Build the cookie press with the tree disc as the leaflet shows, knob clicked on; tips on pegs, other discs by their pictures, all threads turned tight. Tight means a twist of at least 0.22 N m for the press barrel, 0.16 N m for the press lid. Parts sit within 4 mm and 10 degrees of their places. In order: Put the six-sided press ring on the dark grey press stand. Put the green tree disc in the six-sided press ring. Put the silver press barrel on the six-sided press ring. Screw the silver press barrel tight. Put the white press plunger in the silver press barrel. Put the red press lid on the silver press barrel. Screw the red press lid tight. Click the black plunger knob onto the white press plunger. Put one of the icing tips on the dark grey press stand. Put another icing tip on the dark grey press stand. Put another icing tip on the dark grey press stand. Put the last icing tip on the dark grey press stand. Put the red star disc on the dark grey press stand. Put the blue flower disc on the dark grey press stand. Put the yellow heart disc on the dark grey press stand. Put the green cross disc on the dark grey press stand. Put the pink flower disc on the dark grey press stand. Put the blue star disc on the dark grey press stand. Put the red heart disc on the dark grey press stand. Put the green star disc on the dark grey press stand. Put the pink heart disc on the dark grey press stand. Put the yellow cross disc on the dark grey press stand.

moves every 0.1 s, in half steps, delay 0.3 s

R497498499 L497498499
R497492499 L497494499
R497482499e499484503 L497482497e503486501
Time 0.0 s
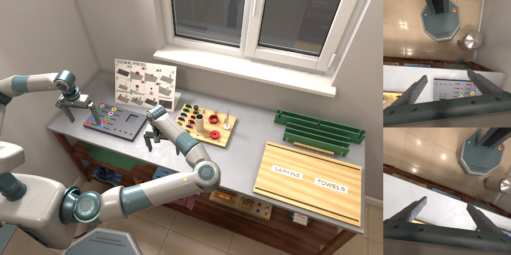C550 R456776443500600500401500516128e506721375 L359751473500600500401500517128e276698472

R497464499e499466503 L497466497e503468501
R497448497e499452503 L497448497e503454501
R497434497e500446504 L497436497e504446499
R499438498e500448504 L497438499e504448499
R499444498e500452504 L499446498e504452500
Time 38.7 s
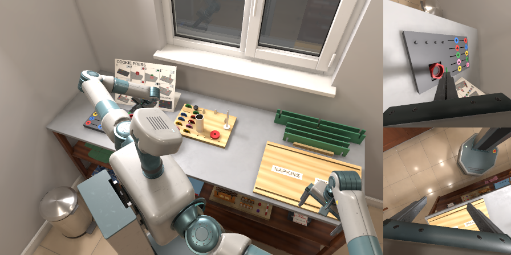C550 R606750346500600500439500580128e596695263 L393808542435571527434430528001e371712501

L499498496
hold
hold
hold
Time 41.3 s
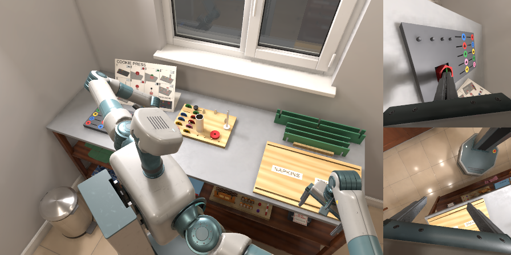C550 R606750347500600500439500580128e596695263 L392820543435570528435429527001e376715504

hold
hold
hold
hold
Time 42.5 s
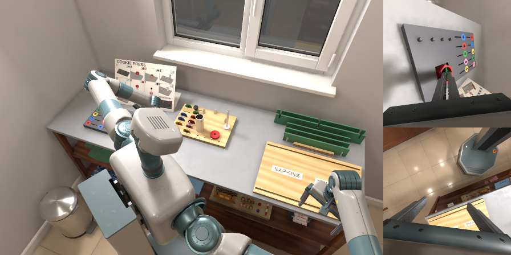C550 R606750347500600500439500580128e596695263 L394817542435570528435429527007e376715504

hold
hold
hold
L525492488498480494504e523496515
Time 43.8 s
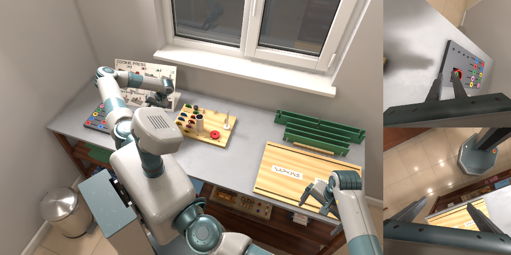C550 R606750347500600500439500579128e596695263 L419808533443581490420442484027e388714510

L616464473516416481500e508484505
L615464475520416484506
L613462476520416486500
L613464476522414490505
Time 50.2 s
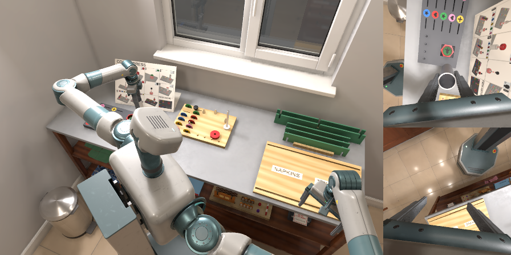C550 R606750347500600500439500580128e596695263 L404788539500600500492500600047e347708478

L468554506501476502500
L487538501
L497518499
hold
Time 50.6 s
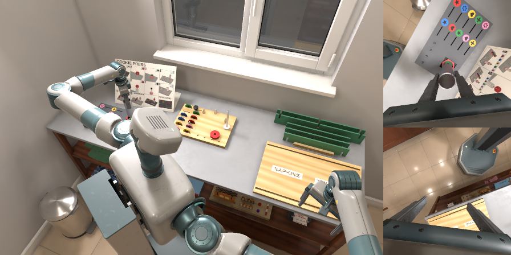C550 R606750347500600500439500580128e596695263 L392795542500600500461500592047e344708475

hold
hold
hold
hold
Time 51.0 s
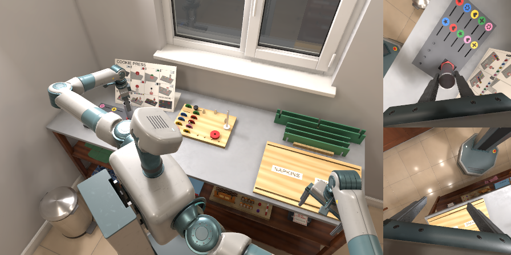C550 R606750347500600500439500579128e596695263 L391798542499600500460500592047e345707475

hold
L501496497
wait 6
L497504499
L496510500
L496518500e503508503
L497522499
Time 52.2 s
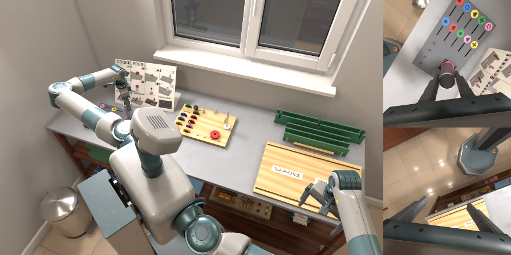C550 R606750347500600500439500580128e596695263 L392798542500600500460500592047e345707476

L499524498
L499522498
hold
hold
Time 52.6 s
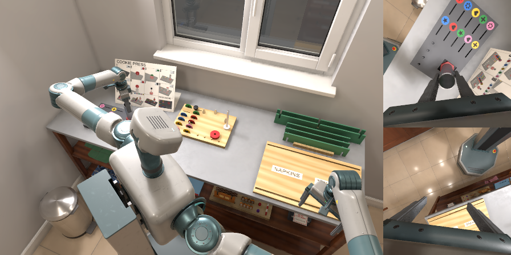C550 R606750347500600500439500580128e596695263 L391802543500600500460500592047e345708476

L499500498
hold
L499500498500502500500
hold
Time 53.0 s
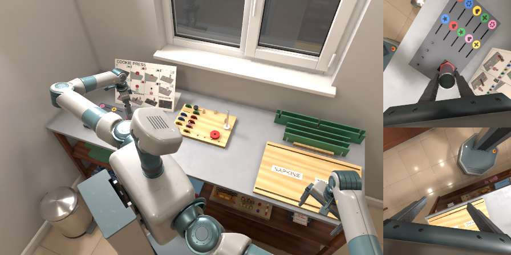C550 R606750347500600500439500580128e596695263 L391804543500600500460500592047e346708477

hold
L499500498500544500500
L499500498500588500500e499500498
L499502498500620500500
L499502498500628500500e499500498
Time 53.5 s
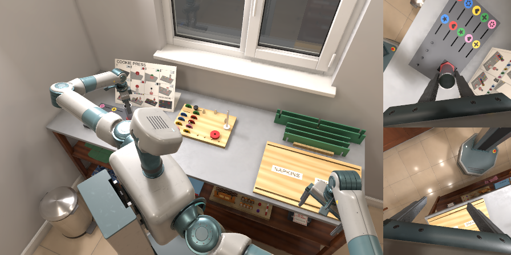C550 R606750347500600500439500580128e596695263 L391804543500600500462500593047e346708477

L499502498500632500500
L499502498500632500500e499500498
L499502498500632500500
L499502498500630500500e499500498
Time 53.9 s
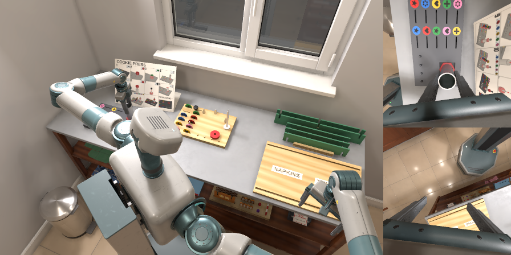C550 R606750347500600500439500580128e596695263 L391804543500600500531500595047e346708477

L499502498500630500500
L499502498500630500500e503502503
L499502498500632500500
L499502498500632500500e500502500
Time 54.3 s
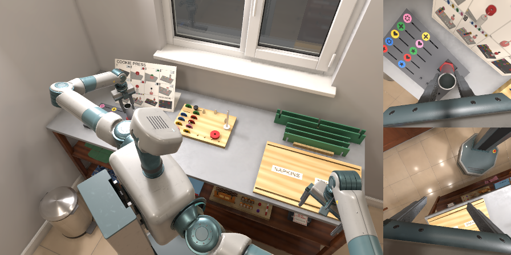C550 R606750347500600500439500580128e596695263 L391804543500600500594500535047e346708477

L499502498500632500500
L499502498500630500500e503502501
L499502498500630500500
L499502498500630500500e503502503
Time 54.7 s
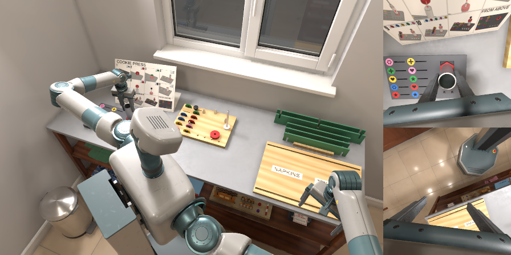C550 R606751347500600500439500580128e596695263 L391804543500600500594500466047e346708477

L499502498500632500500
L499502498500632500500e504502505
L499502498500632500500
L499502498500630500500e503502503
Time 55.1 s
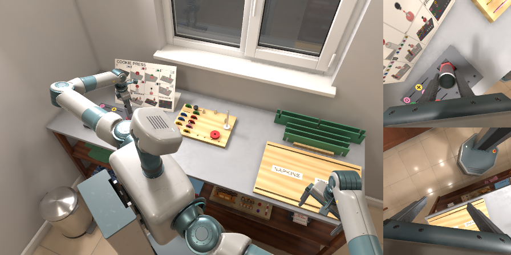C550 R606750347500600500439500580128e596694263 L391804543500600500532500405047e346708477

L497502499500630500500
L497502499500630500500e503502503
L497502499500632500500
L497502499500632500500e503502503
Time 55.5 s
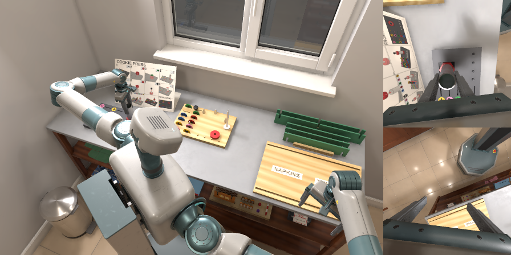C550 R606750347500600500439500580128e596695263 L391805543500600500454500411047e346707477

L497502499500632500500
L499502498500630500500e503500503
L499502498500630500500
L499502498500624500500e501500504
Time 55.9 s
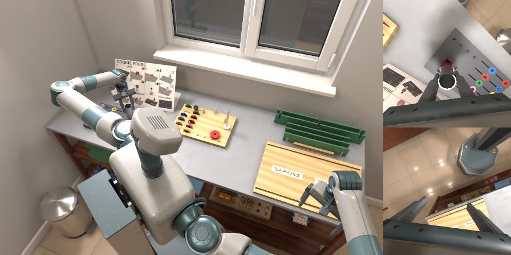C550 R606750347500600500439500580128e596695263 L391805543500600500407500463047e346707477

L497502499500588500500
hold
hold
hold
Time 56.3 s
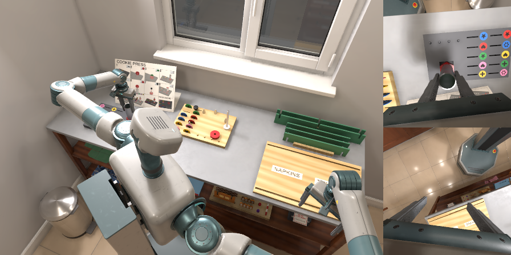C550 R606750347500600500439500580128e596695263 L391805543500600500409500542047e346707478

hold
L499502498500500500511
hold
hold
hold
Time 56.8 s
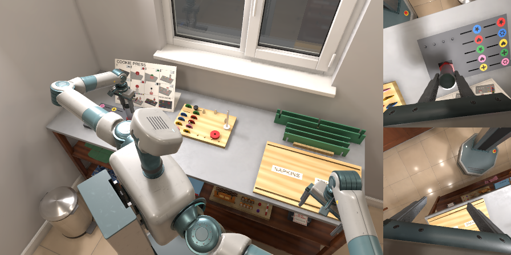C550 R606750347500600500439500580128e596695263 L391805543500600500412500548047e346707478

L499498496500494500500
L499498496500458500500
Re501498502 L499498498500416500500e500504500
L499498498500386500500
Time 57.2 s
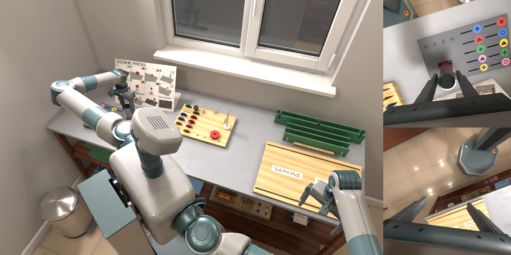C550 R606750347500600500439500580128e596695263 L391805543500600500412500548058e346707478

L499498498500376500500e501506497
L499498498500374500500
L499496498500374500500
Re501498502 L499496498500374500500e500502500
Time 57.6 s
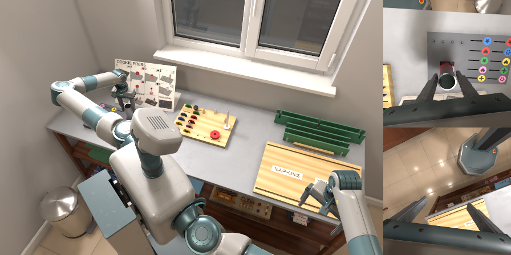C550 R606750347500600500439500580128e596695263 L391805543500600499400500509058e346707478

L499498498500374500500
L499498498500374500500e503506501
Re503510501 L499498498500374500500
L500498500500374500500
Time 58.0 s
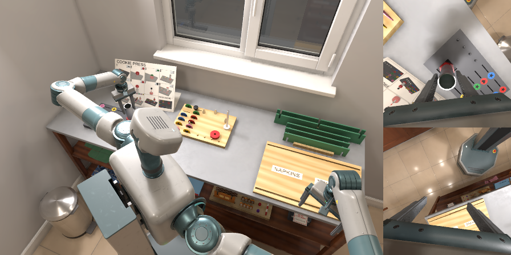C550 R606750347500600500439500580128e596695263 L391805543500600499423500436058e346707478

L499498498500374500500e499500498
L499498498500374500500
L499498498501374502500e499502496
L499498498501374502500
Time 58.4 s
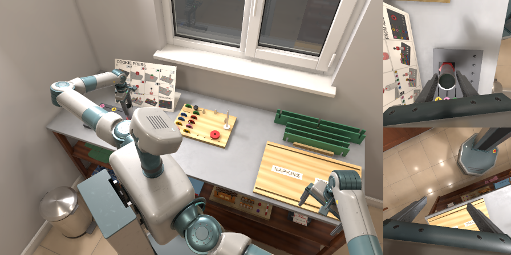C550 R606750347500600500439500579128e596696263 L391805543500600499490499400058e346707477

L499498498500374500500e499508496
L499498498500374500500
L499498498500372500500
L501498497500372500500e499498498
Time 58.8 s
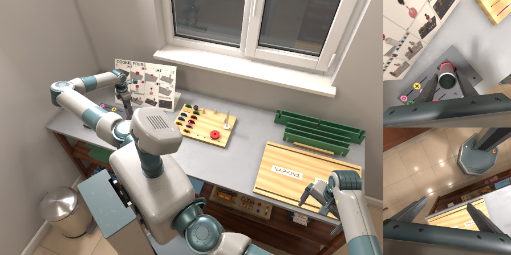C550 R606750347500600500439500580128e596696263 L391805543500600500563500422058e346708477

L501498497500374500500
L499498498500374500500e499504498
L499498498501374502500
L499498498501374502500e499502498
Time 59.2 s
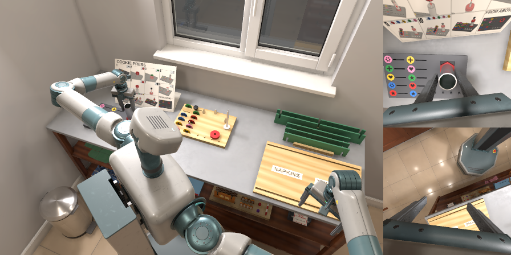C550 R606750347500600500439500580128e596696263 L391805543501600500600499500058e346708477

L499496498500374500500
L499496498500374500500e499502498
L499498498500374500500
L499498498500374500500e503506503
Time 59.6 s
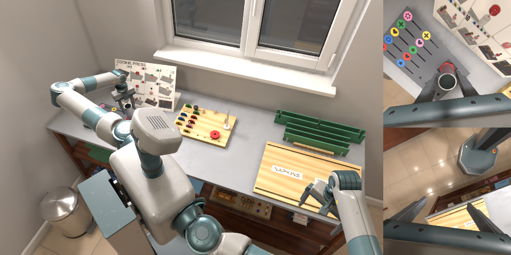C550 R606750347500600500439500580128e596696263 L391805543500600500571500570058e346708477

L499498498500374500500
L499498498500374500500e503506503
L499498498500380500500
L499498498500416500500
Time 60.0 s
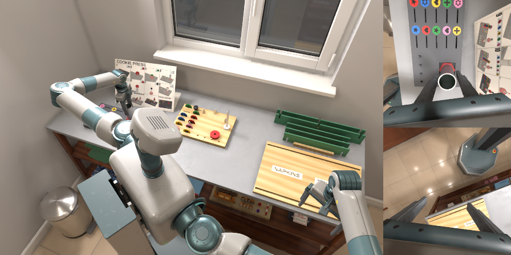C550 R606750347500600500439500580128e596696263 L391805543500600500502500600058e346708477

hold
hold
hold
hold
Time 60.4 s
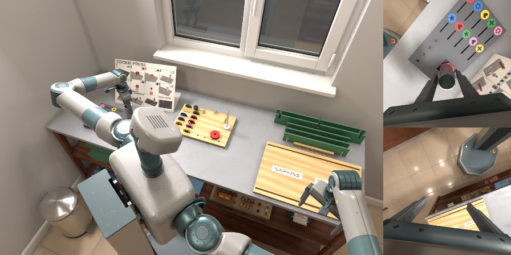C550 R606750347500600500439500580128e596695263 L391805543500600500444500583058e346708477

L499498498500500500482
hold
hold
hold
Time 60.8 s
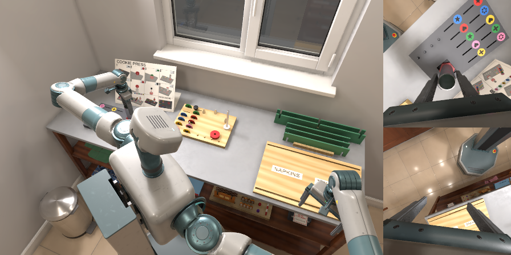C550 R606750347500600500439500580128e596695263 L391805543500600500440500580058e346708477

L499498498500524500500
L499498498500566500490e500502500
L499498498500602500500
L499498498500620500500e499504498
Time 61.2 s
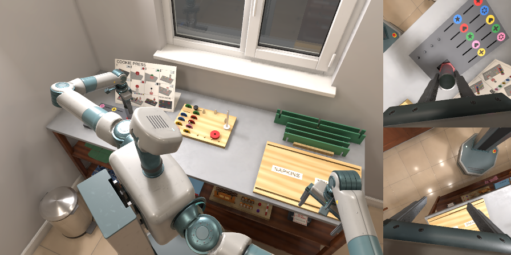C550 R606750347500600500439500580128e596695263 L391805543500600500442500582047e346708477

L499498498502624499500
L499498498502626499500
L499498498502626499500e499498498
L499498498501626502500
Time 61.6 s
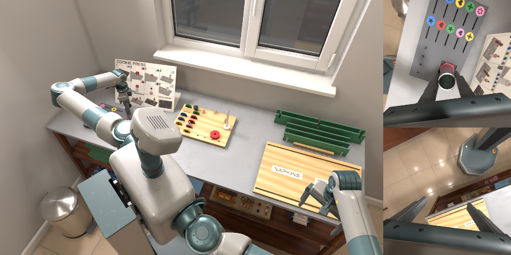C550 R606750347500600500439500580128e596696263 L391805543500600500496500600047e346708477

L499498498501626502500e503502503
L499498498500626500500
L497498499500626500500e500502500
L497498499500626500500
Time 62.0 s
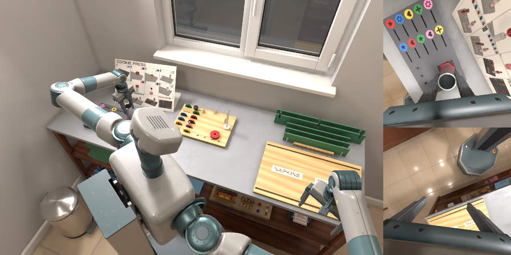C550 R606750347500600500439500580128e596696263 L391806543500600500574500567047e346708477

L499498498500626500500
L499498498500626500500e503498501
L499498498500628500500
L497498499500628500500e503504501
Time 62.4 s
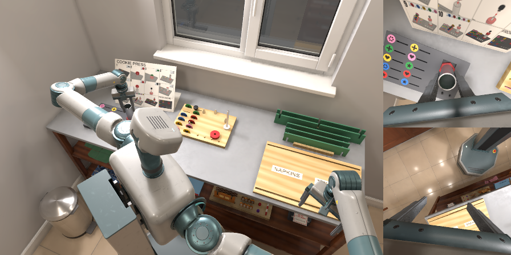C550 R606750347500600500439500580128e596696263 L391806543501600500600499505047e346708477

L497498497502626499500
L497498497502626499500
L497498497501626502500e503500503
L499498498501626502500
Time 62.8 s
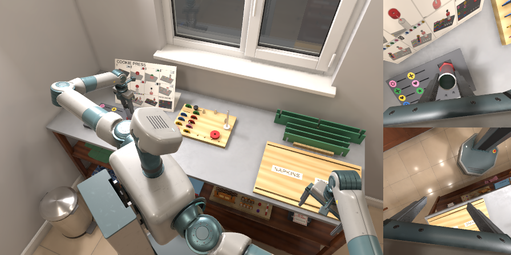C550 R606750347500600500439500579128e596696263 L391806543501600499567499426047e346708477

L499498498501626502500
L497498499500626500500e503500503
L497498499500626500500
L497498499501626502500e503502501
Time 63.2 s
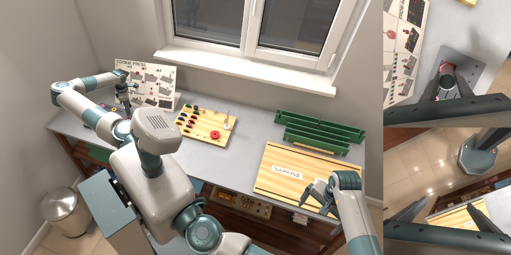C550 R606750347500600500439500580128e596696263 L391806543501600499496499400047e346707477

L497498499501628502500
L497498499501628502500e503502501
L497498499501626502500
L497498499503626501500
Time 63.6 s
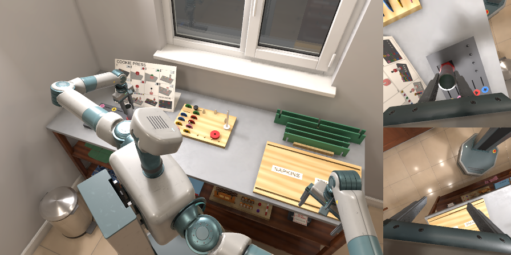C550 R606750347500600500439500580128e596696263 L391806543501600499427500432047e346707478

L497498499503626501500e503496501
L497498499501626502500
L497496499501604502500e501502504
L497496499501562502500
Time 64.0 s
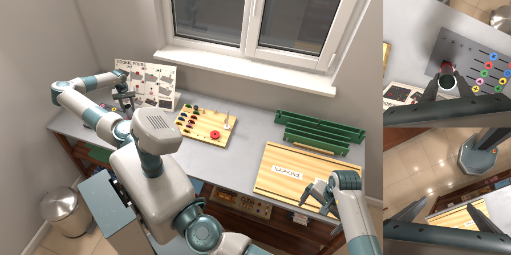C550 R606750347500600500439500580128e596696263 L391806543500600500400500494047e346707478

hold
hold
hold
hold
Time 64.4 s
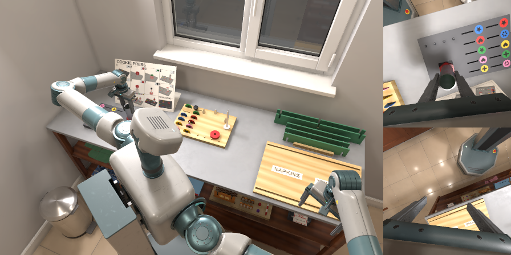C550 R606750347500600500439500580128e596696263 L391806543500600500412500547047e346707478

L499498498501500502511
hold
hold
hold
L499498498500476500500
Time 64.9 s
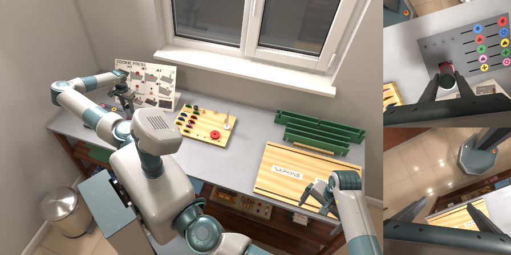C550 R606750347500600500439500580128e596696263 L391806543500600500412500548058e346707478

L499498498500432500500e499500503
L499496498500396500500
Re501498502 L499496498500376500500e500504500
L499498498500370500500
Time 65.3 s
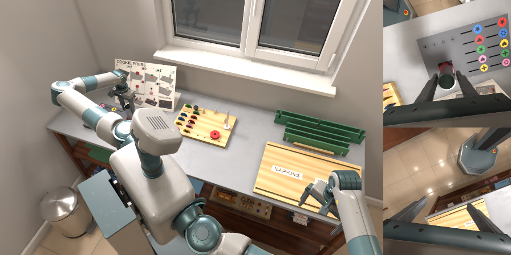C550 R606750347500600500439500579128e596696263 L391806543499600500411500545058e346707478

L499498498500368500500e501506497
L499498498500370500500
L499498498500370500500
Re501498502 L501498497500370500500e500502500
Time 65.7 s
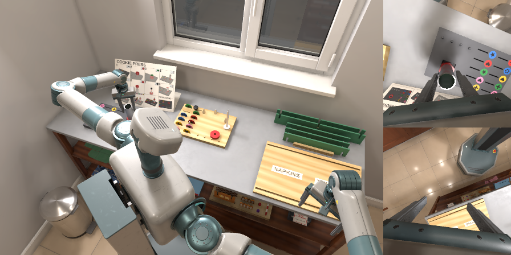C550 R606750347500600500439500580128e596696263 L391806543500600499403499477058e346707478

L501498497500368500500
L499498498500368500500e502504499
L499498498502368499500
L499498498502394499500e499504498
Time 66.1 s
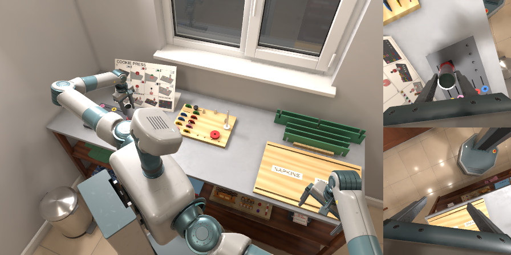C550 R606750347500600500439500580128e596696263 L391806543500600499458499409058e346708478

L499498496500438500500
L499496498500474500500
hold
hold
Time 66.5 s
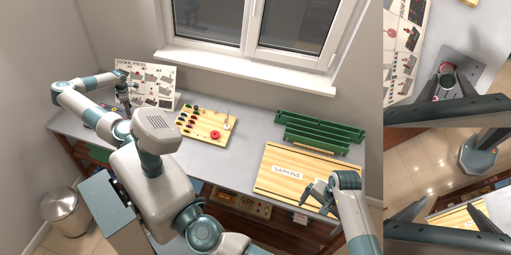C550 R606750347500600500439500579128e596695263 L391806543501600500524500403058e346707478

hold
L499498498500502500482
hold
L499498498500500500500
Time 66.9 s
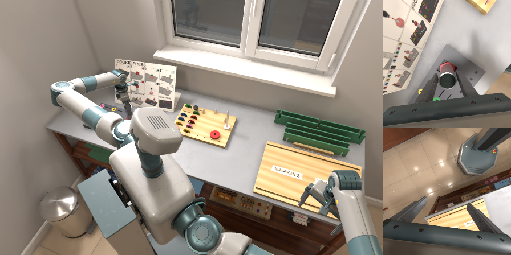C550 R606750347500600500439500580128e596695263 L391806543501600500536499407058e346708477

hold
L499498498500520500500
L499498498500558500500
L499498498500592500490e503504501
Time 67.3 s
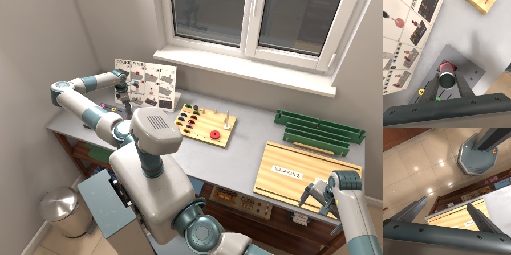C550 R606750347500600500439500580128e596695263 L391806543501600500535499406047e346708477

L499500498500608500500
L499500498500614500500
L499500496500614500500
L499498496500614500500e503500501
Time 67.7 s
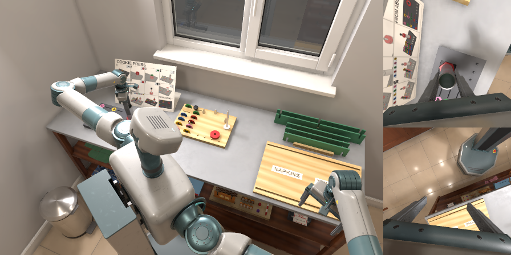C550 R606750347500600500439500580128e596695263 L391806543500600499498499400047e346708478

L499498496500614500500
L499498498500614500500
L499498498500614500500e505502502
L499498498500602500500
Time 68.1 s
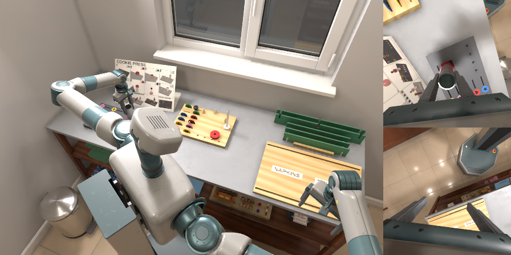C550 R606750347500600500439500580128e596695263 L391806543500600500428500431047e346707478

L499498498501580502500
L497498499501554502492
L497498497501532502500
L497500497500518500500
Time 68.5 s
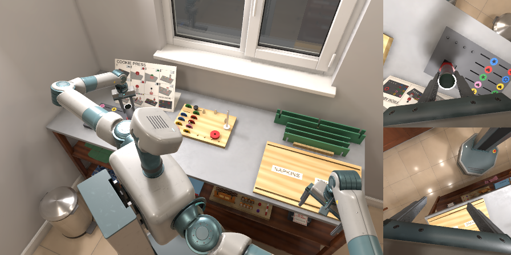C550 R606750347500600500439500580128e596695263 L391806543500600500402500479047e346707478

hold
hold
hold
hold
